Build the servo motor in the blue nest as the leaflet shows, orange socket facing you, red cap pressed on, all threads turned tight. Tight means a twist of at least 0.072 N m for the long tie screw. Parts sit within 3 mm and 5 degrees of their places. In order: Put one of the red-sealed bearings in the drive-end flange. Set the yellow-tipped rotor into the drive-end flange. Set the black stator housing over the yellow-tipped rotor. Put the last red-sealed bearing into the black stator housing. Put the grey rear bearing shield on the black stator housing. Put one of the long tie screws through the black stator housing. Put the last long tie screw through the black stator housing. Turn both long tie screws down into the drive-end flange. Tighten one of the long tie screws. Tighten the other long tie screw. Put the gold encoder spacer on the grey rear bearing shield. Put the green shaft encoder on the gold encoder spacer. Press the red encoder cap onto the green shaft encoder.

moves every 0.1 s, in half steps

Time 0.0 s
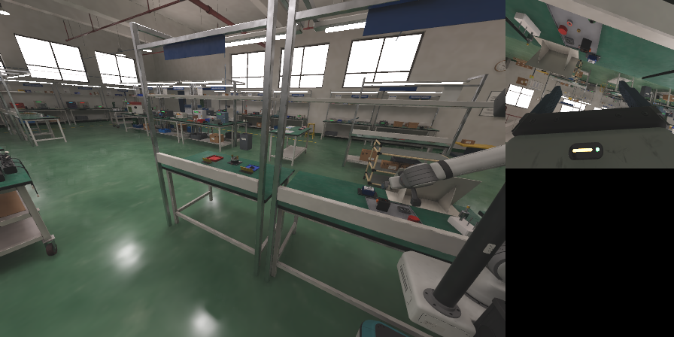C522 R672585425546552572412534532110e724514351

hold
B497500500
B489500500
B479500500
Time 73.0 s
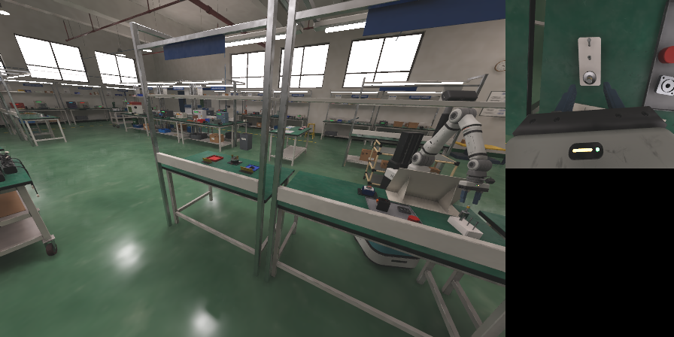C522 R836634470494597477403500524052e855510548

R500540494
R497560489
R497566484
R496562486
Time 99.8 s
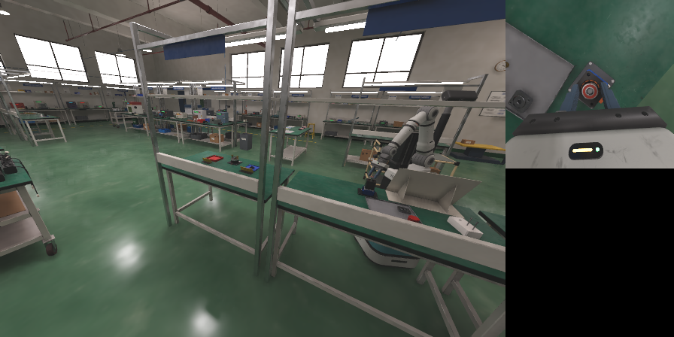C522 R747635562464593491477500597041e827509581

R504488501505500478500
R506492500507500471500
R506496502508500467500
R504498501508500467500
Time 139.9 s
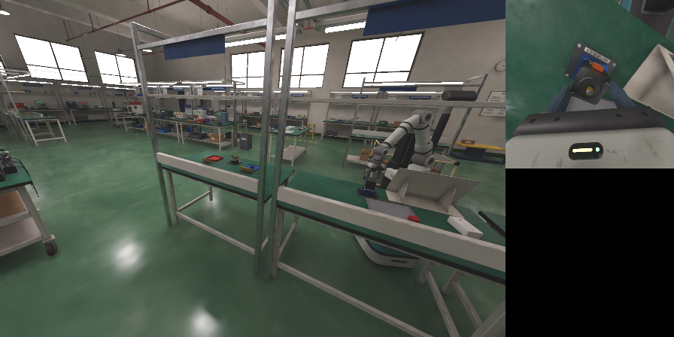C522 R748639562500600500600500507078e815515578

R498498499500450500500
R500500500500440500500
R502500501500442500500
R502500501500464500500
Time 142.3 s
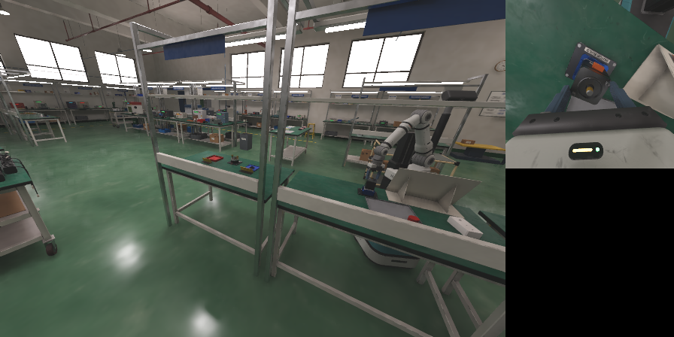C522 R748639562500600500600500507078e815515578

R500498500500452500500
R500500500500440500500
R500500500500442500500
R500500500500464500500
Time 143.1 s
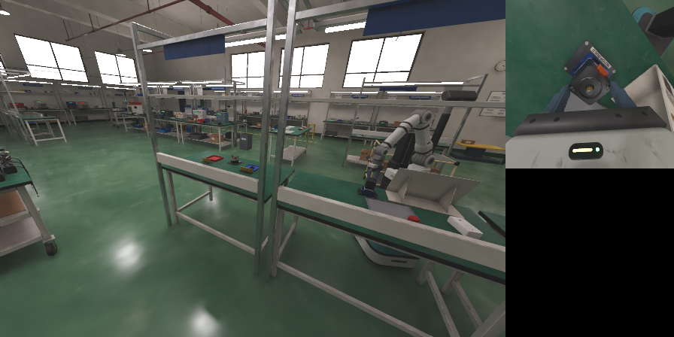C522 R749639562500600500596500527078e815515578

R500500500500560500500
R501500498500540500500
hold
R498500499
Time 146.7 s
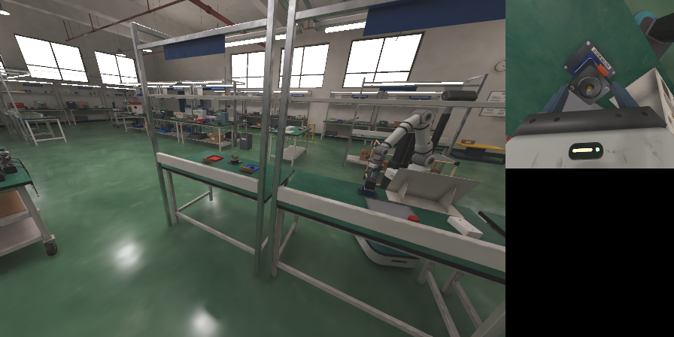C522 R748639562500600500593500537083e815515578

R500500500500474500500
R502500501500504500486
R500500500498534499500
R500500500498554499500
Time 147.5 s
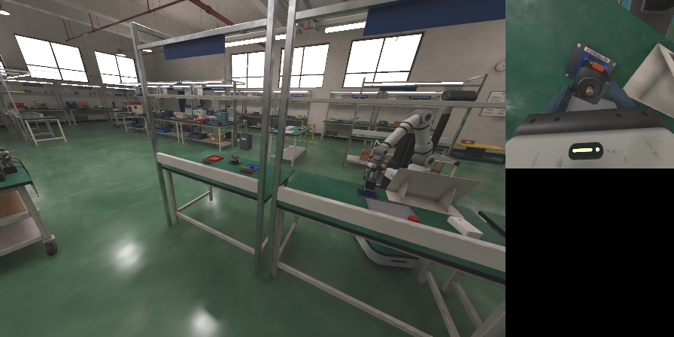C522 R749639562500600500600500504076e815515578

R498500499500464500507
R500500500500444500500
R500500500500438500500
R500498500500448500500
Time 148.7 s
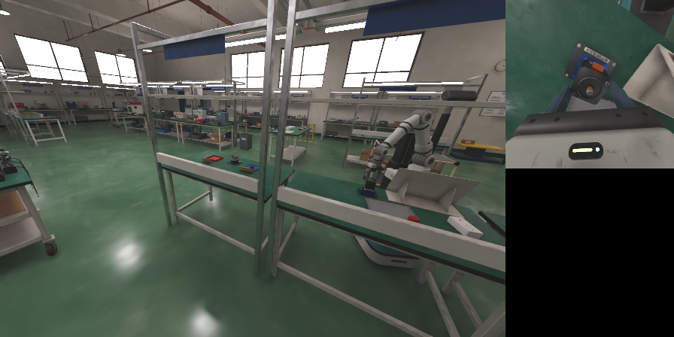C522 R749639562500600500600500503075e814516578

hold
R498500499500498500504
R500500500500498500511
hold
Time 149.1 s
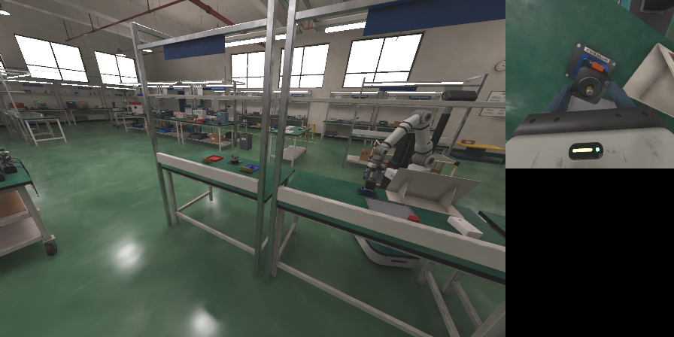C522 R749639562500600500600500503080e815515578

hold
R500500500500500500500
R500498500
R500486500500494500500
R502474501500488500500
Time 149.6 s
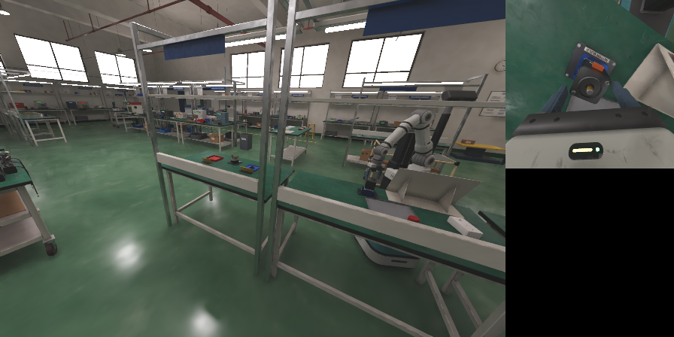C522 R748638562500600500600500505086e815515578

R504472501500478500500
R504482501500468500500
R504490501500462500500
R506494502500462500500
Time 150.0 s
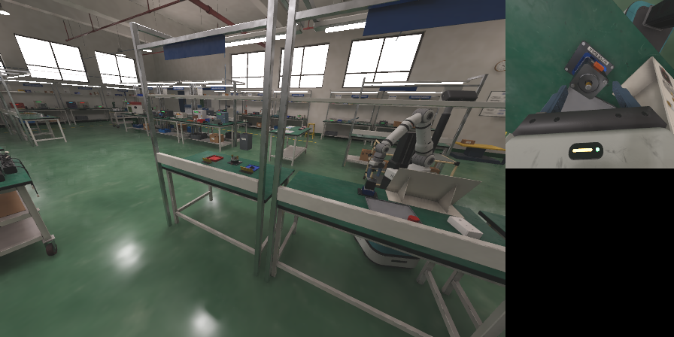C522 R749634562500600500596500526086e818513579

R507494504500462500500
R505496504500462500500
R506498502500464500500
R506498502500464500500
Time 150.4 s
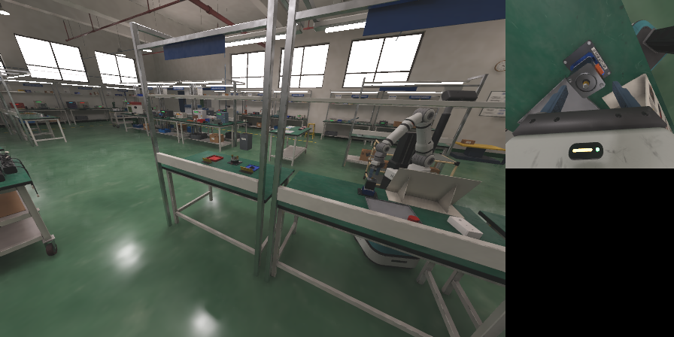C522 R750633563500600500587500549086e819513580

R506498502500462500500
R506500502500462500500
R506500502500462500500
R506500502500462500500
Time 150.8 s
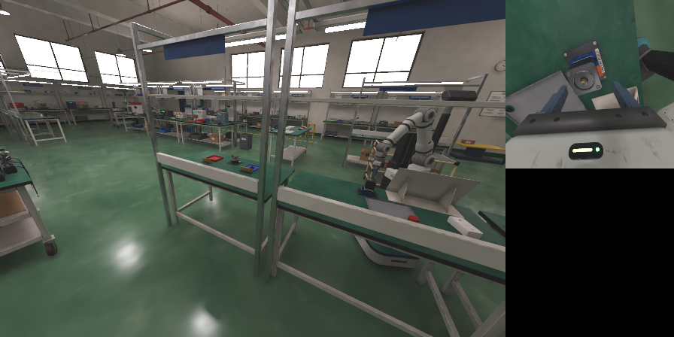C522 R752633563500600500567500574086e820512580

R505500504500464500500
R503500503500464500500
R504498501500462500500
R506500502500462500500
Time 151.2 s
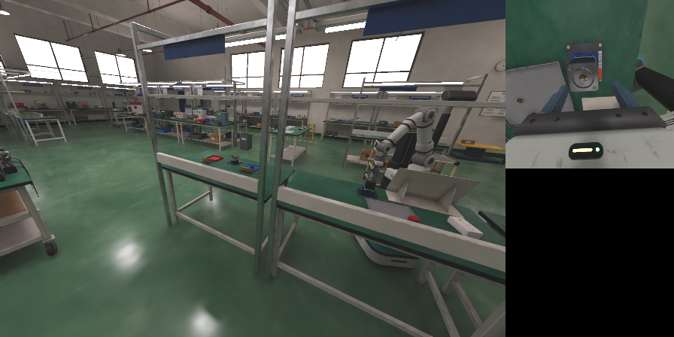C522 R753633564500600500544500590086e821512580

R506500502500462500500
R506500502500464500500
R506500502502464501500
R505500504502462501500
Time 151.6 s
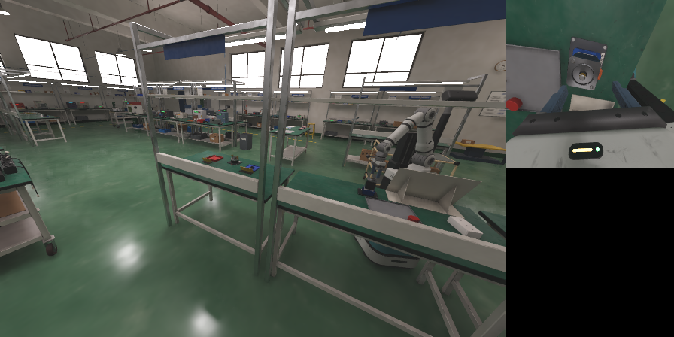C522 R754633564500600500517500598086e822511580

R504500501500462500500
R504500501500462500500
R506500502500464500500
R506502502500464500460
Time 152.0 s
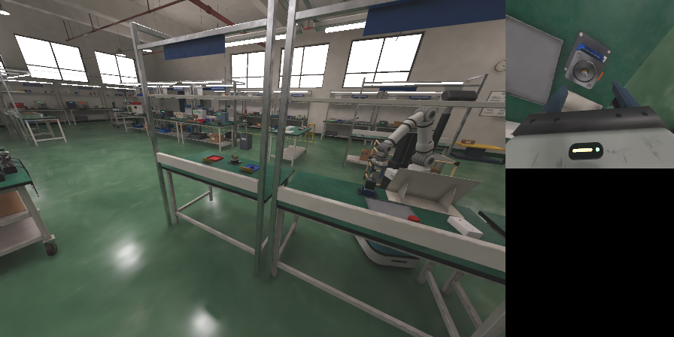C522 R755633565500600500489500599086e823511580

R505502504500462500460
R505502504500462500460
R506500502500462500460
R506502502500462500460
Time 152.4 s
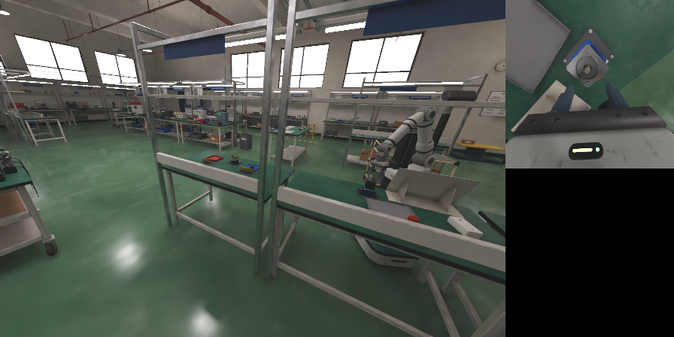C522 R756633565500600500461500592057e823511581

R504502501500464500460
R504502501500464500466
R506502502500462500500
R506502502500462500500
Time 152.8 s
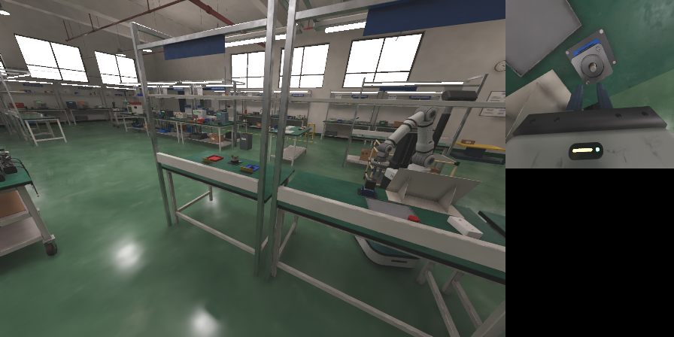C522 R757634565500600500437500578021e823510581

R503504503500464500500
R503504503500468500500
R502504501500476500500
R501502498500484500500
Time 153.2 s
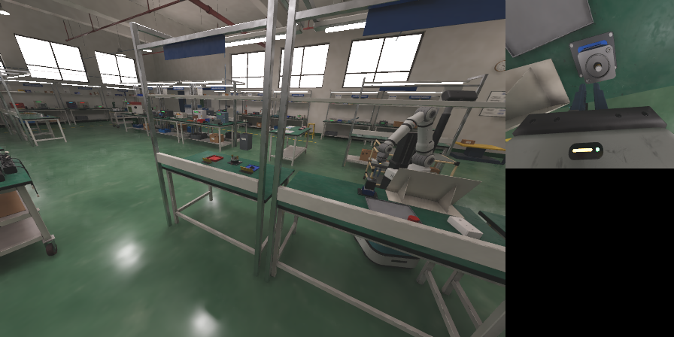C522 R758635566500600500421500561014e823510581

R500502500500492500500
R500500500
hold
R500500500500500500500
R500500500
hold
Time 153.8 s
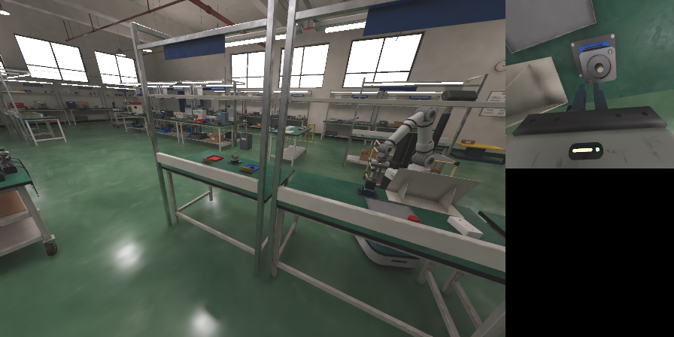C522 R758635566500600500419500558014e823510581

hold
R500510500
R501518498
R501520498
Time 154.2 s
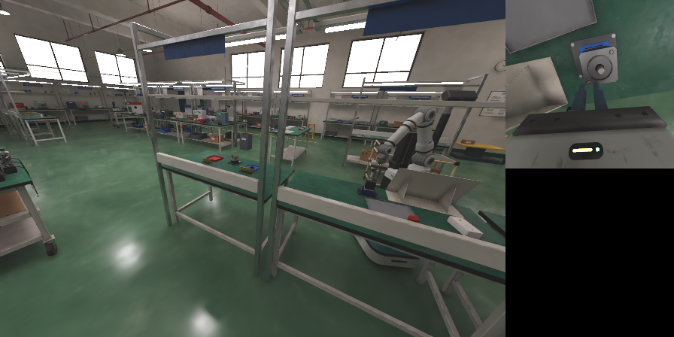C522 R758637566500600500419500558014e822511580

R498516499500500500486
hold
R500502500
hold
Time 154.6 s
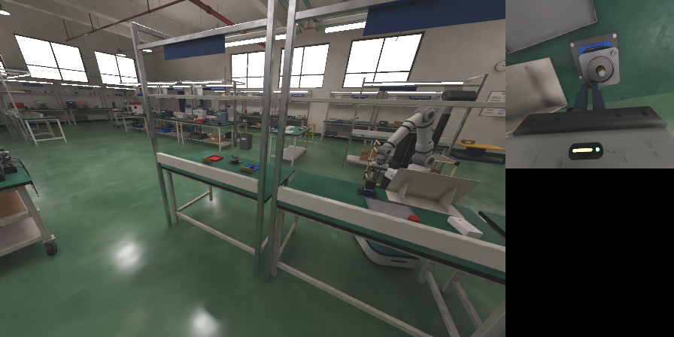C522 R758639566500600500419500558009e820512580

hold
hold
R500500500500508500500
R501500498500550500500
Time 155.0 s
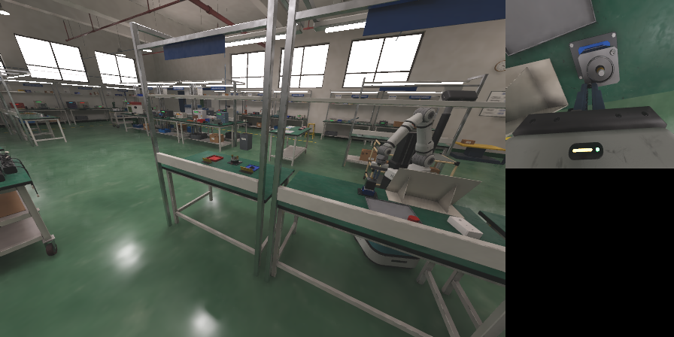C522 R758639566500600500420500560007e820512580

R503500497500594500500
R502500494500614500500
R502500494500620500500
R500500494500620500500
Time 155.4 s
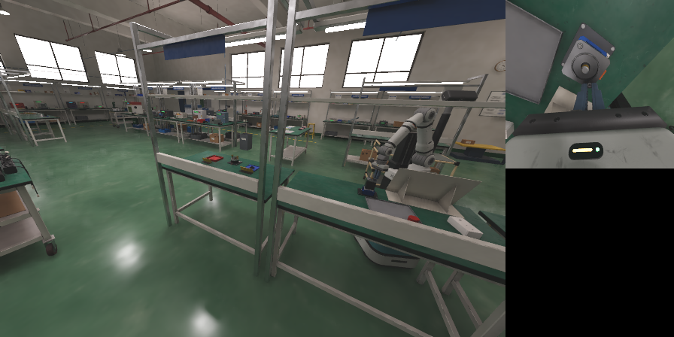C522 R759639564500600500496500600007e821512580

R498500493500612500500
R499500496500572500500
R499500497497518501510
R499500502497454501506
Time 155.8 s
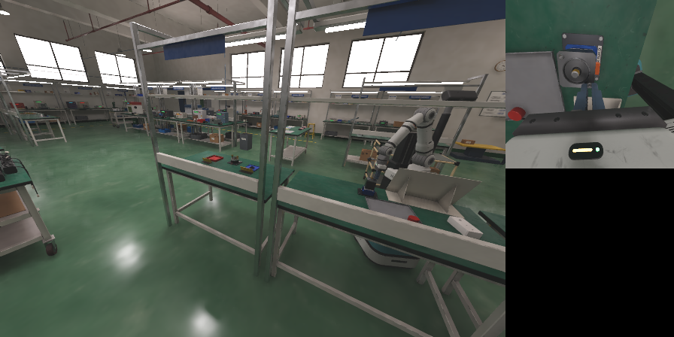C522 R758639564500600500532500595007e821512579

R501500504500406500500
R500500506502384501500
R498500508502380501500
R498498508500380500500
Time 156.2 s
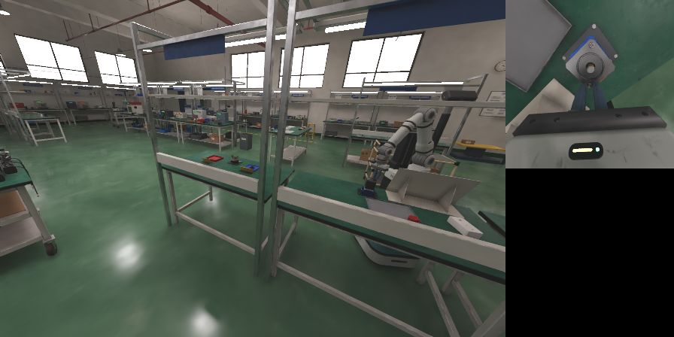C522 R758639565500600500450500587013e821512580

R496500505500388500500
R497500503500428500500
R500500500500480500487
R503500499500546500500
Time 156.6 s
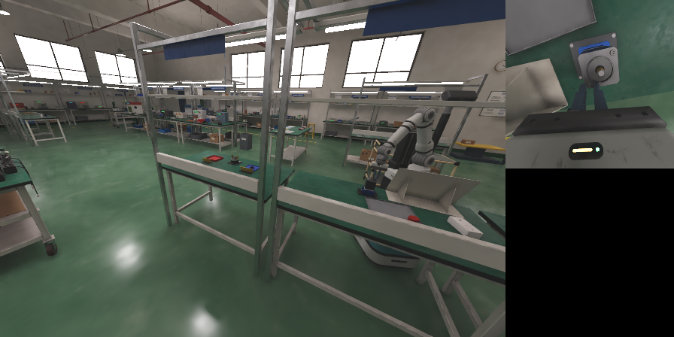C522 R758639566500600500420500559013e821512580

R504500495500596500500
R502500494500616500500
R502500494500620500500
R500500494500620500500
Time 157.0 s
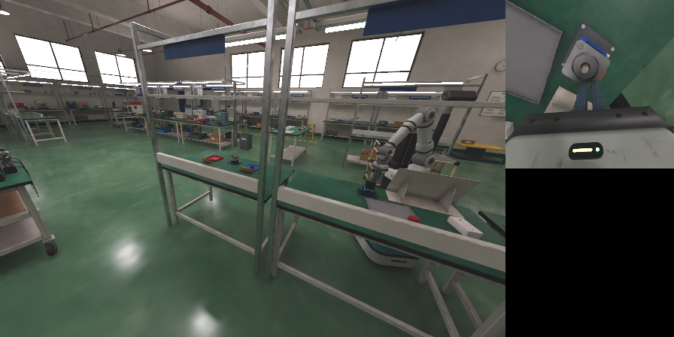C522 R759639564500600500496500600008e821512580

R500500494498612499500
R499500496498572499500
R499500497500520500510
R499500502500454500505
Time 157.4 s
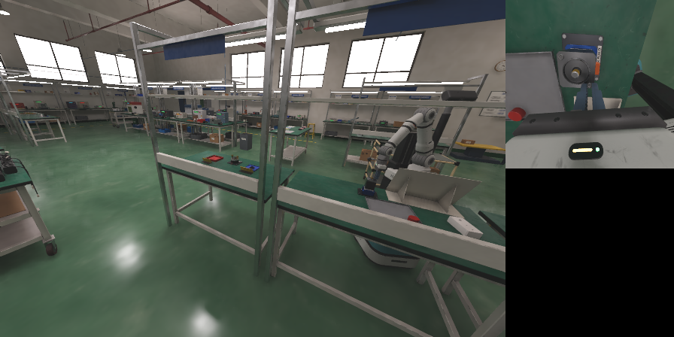C522 R758639564500600500532500595013e821512579

R501500504500404500500
R500500506500384500500
R500498508500380500500
R498500508500380500500
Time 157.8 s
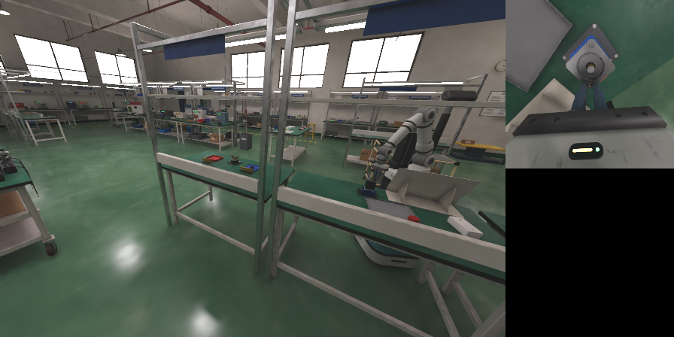C522 R758639565500600500460500592013e821512580

R496500505500388500500
R497500503500428500500
R500500500500482500487
R501500498500546500500
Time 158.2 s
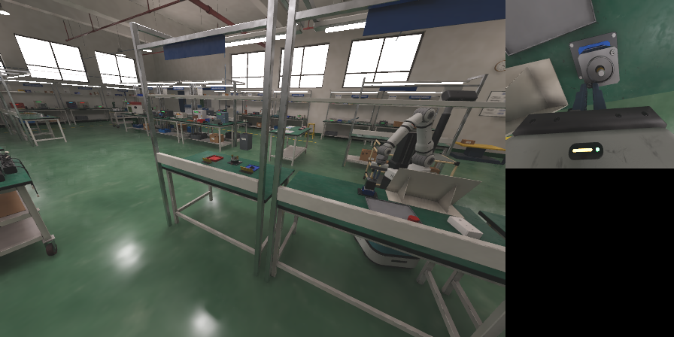C522 R758639565500600500423501563009e820512580

R504500495500594500500
R502498494500616500500
R502500494500620500500
R500500494500620500500
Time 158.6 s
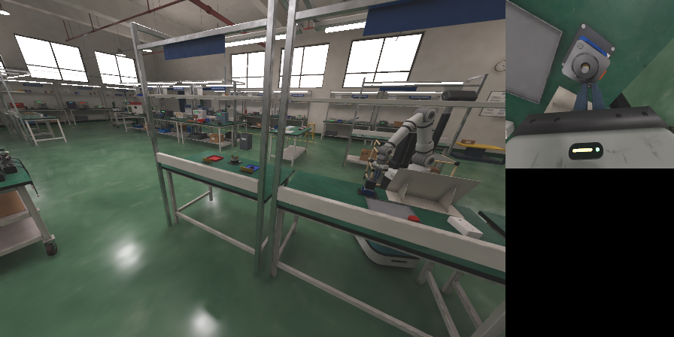C522 R759639564500600500496500600007e821512580

R498498493500612500500
R499498496500572500500
R499500497499520502510
R499500502499456502506
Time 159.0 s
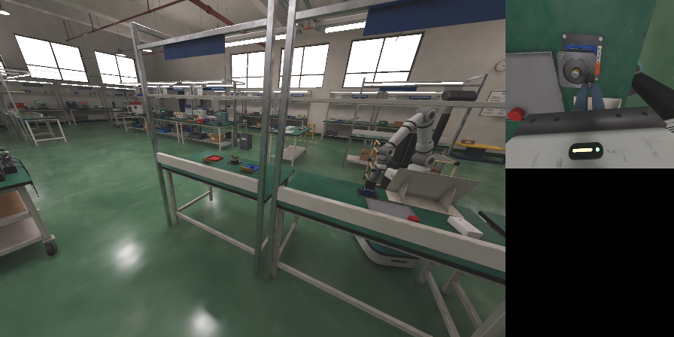C522 R758639564500600500532500595007e821512579

R501500504500406500500
R500500506500384500500
R500500506500380500500
R498498508500378500500
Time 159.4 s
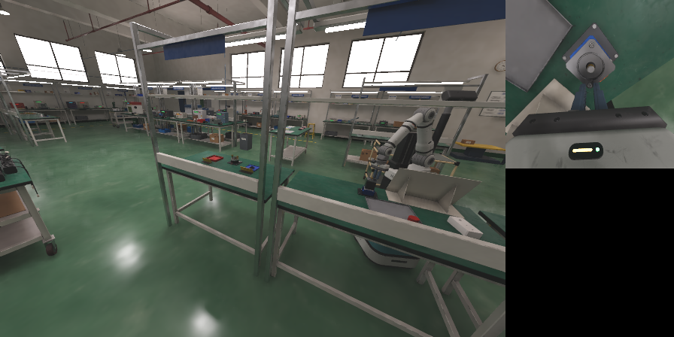C522 R758639565500600500450500587013e821512580

R496500505500386500500
R497500503500428500500
R499500502502482501487
R503500499500546500500
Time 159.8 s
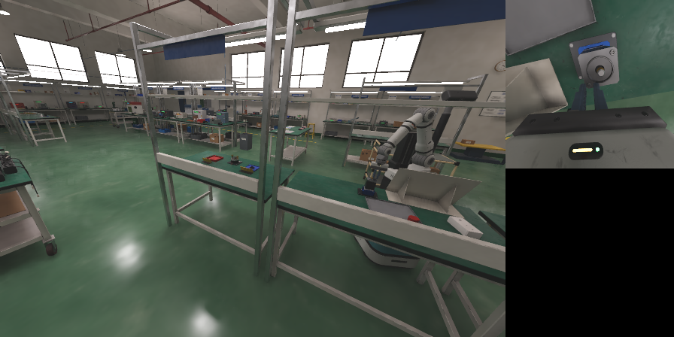C522 R758639566500600500420500560013e821512580

R504500495500594500500
R502500494500616500500
R502500494500620500500
R500500494498622499500
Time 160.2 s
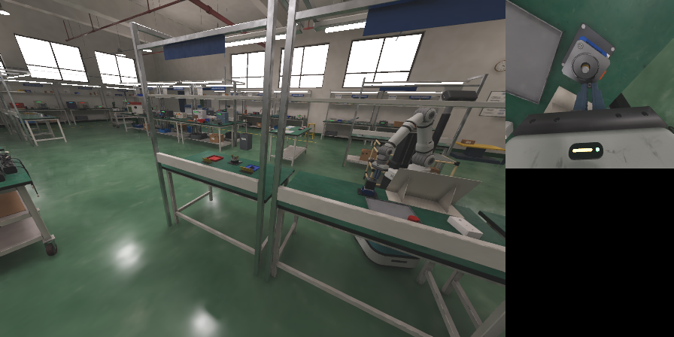C522 R758639564500600500495500600008e821512580

R500500494498614499500
R499500496500572500500
R501500498500526500500
hold
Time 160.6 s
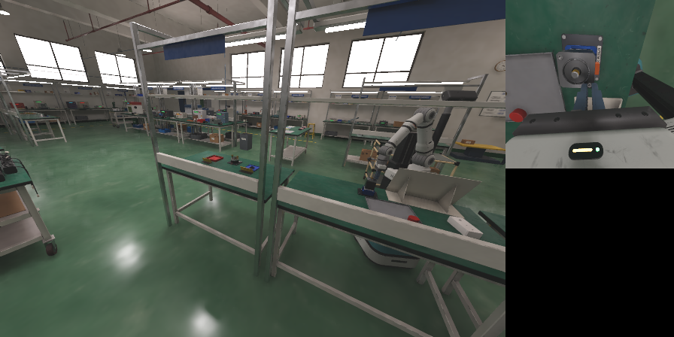C522 R758639564500600500538500593008e821512579

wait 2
R500500500500498500510
R500500500500488500506
R501500503500450500500
R501500504500408500500
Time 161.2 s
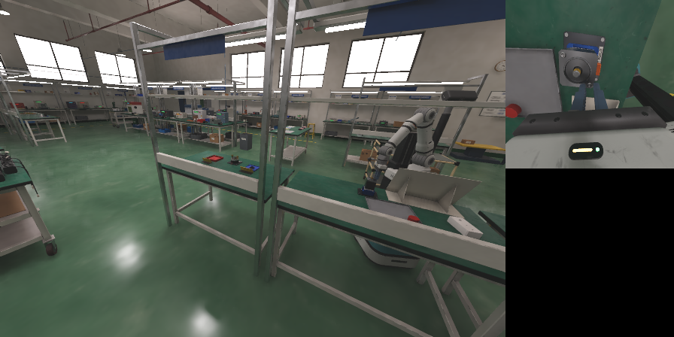C522 R758639564500600500522500597013e821512579

R500498506500386500500
R498498508500382500500
R496500507500380500500
R496500505500388500500
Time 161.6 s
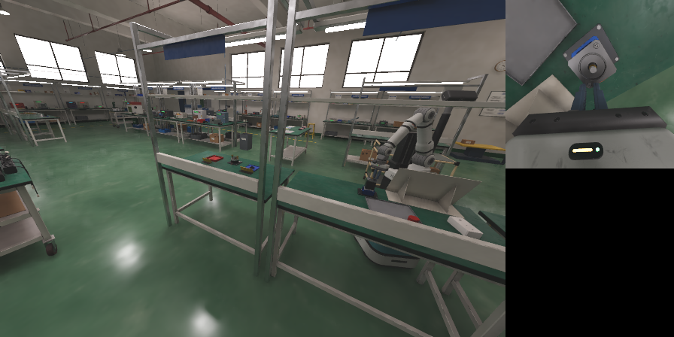C522 R758639565500600500441500581013e821512580

R497500503502428501500
R500500500502482501487
R503500497500546500500
R503500497498594499500
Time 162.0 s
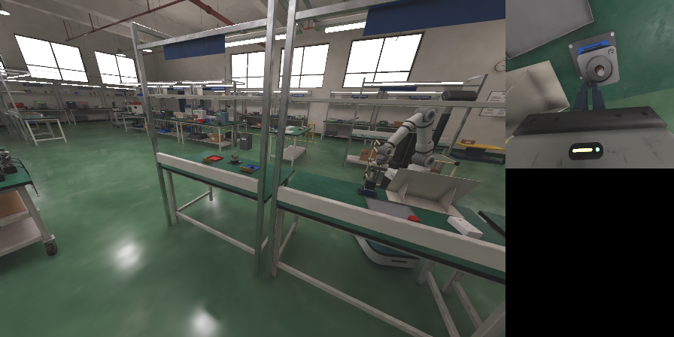C522 R758639565500600500428500569008e821512580

R504500495500616500500
R502500494500620500500
R500500494500622500500
R500500494498614499500
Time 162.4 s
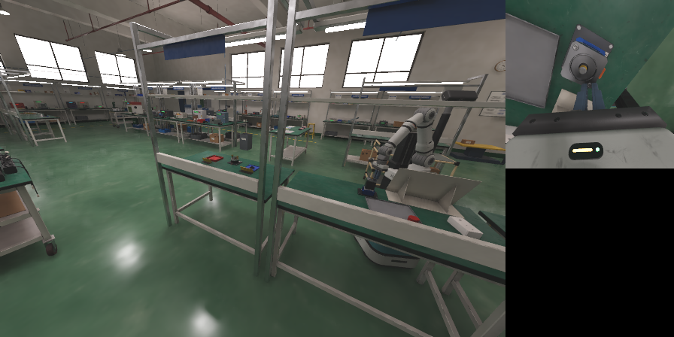C522 R758639564500600500507500600008e821512579

R499500496498572499500
hold
R501500498500504500500
hold
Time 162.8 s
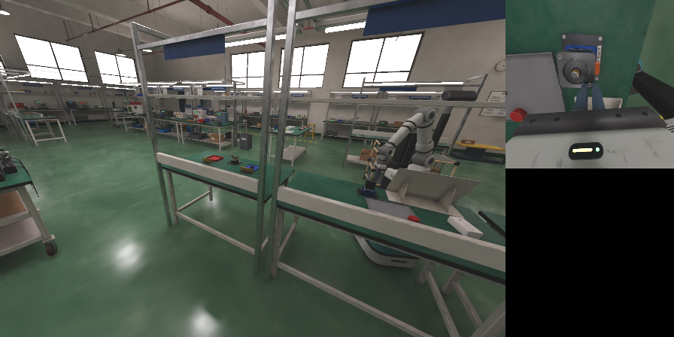C522 R758639564500600500538500593007e821512579

hold
R500500500500500500510
R500500500500500500507
hold
hold
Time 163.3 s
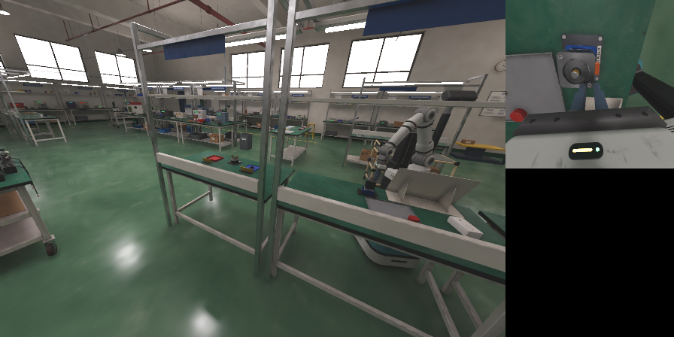C522 R758639564500600500538500593015e821512579

R500496500
R498478499500496500500
R494462498500488500500
R489462496500478500500
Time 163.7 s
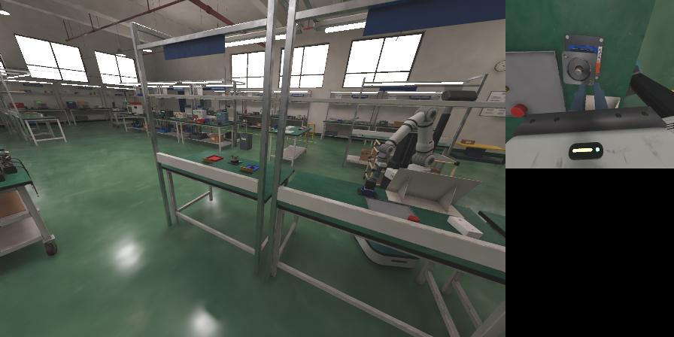C522 R758634563500600500532500595014e823511580

R483472495500468500500
R479480493500462500500
R479482493500462500500
R479486493500462500500
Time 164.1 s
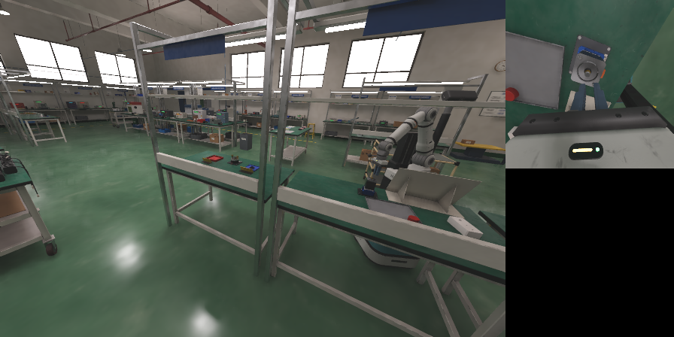C522 R753629562500600500505500600014e823510580

R479488493500464500500
R478488495500464500500
R478488495500462500500
R476490495500462500500
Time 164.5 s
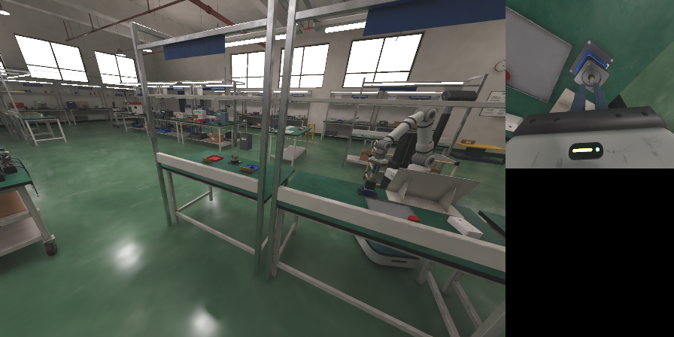C522 R749627561500600500477500597014e821511579

R477494493500464500500
R477496493500464500500
R477498493500462500500
R477502493499462502500
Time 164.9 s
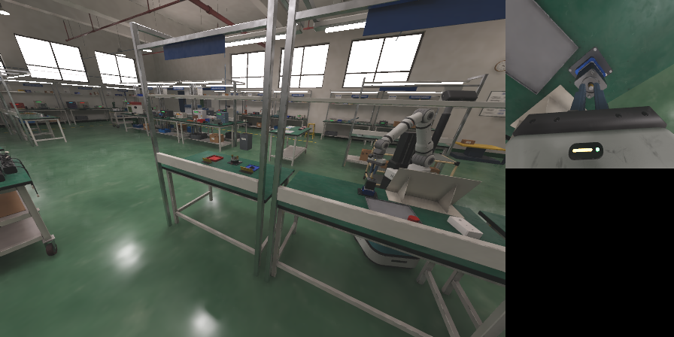C522 R743626559500600500451500587014e818513579

R476506495499464502500
R480514496502464501500
R485518495502462501500
R490526497500464500500
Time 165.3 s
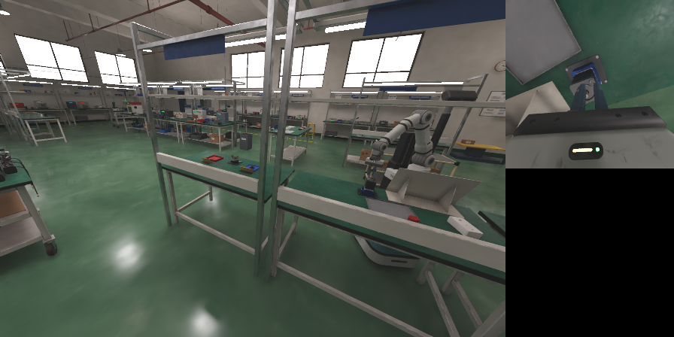C522 R740629558500600500432500573014e814516577

R494530498500470500500
R496526499500478500500
R498518499500486500500
R500508500499492502500
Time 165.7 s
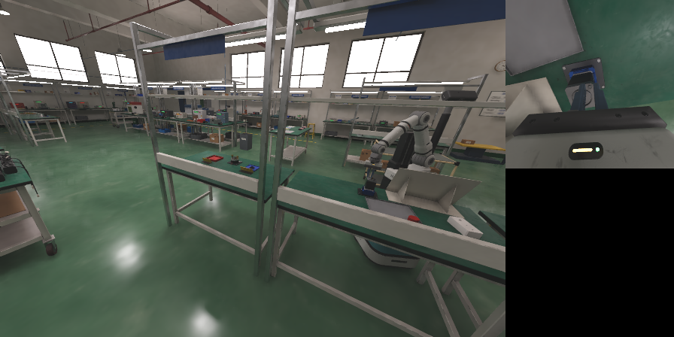C522 R739635558500600500419500559014e811518577

hold
R502500501500500500500
hold
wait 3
R500510500
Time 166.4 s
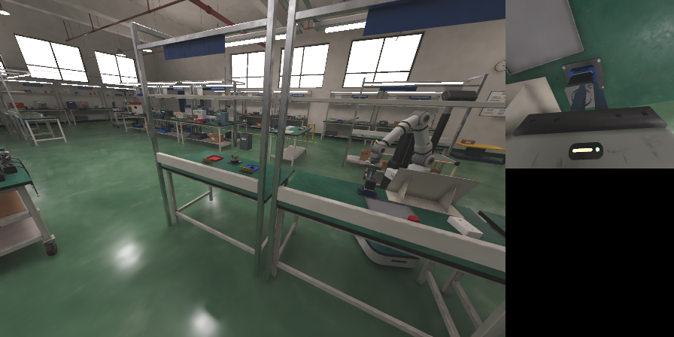C522 R739635558500600500419500559014e811518577

R502520501
R500522500
R500516500500500500486
R500508500
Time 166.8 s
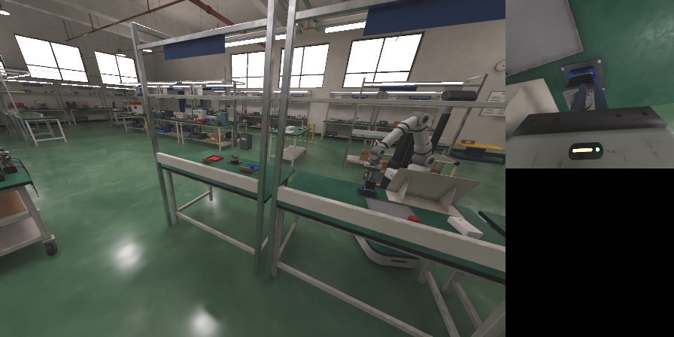C522 R739639558500600500419500559014e809519576

hold
hold
hold
hold
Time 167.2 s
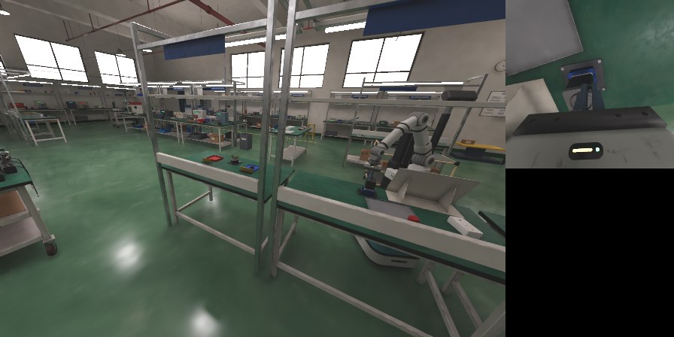C522 R739639558500600500419500559008e809520576

R500500500500508500500
R497500503500550500500
R496500505500594500500
R496500505500616500500
